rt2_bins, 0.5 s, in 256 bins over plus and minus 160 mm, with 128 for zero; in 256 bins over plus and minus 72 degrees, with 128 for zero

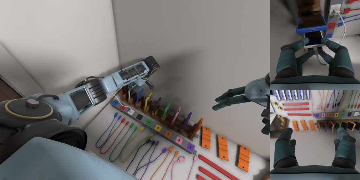R 453 -110 427, 0 0 -100, 0 100 0, 112, tips 19 -66 131, 19 66 131, -19 66 131, -19 -66 131. L 535 340 165, -8 38 -92, -99 6 11, 29, tips 19 23 131, 19 -23 131, -19 -8 128, -19 16 131. Base. Camera 117 43 772, 52 36 -78, 57 -82 0

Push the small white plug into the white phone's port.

0 128 128 128 128 128 128 0 128 128 128 128 128 128 128 128 128 128 128 128 128 128 121 127 120 127 189 128 128 128 128 128 128 128 128 128 128 128 128 128 128 128
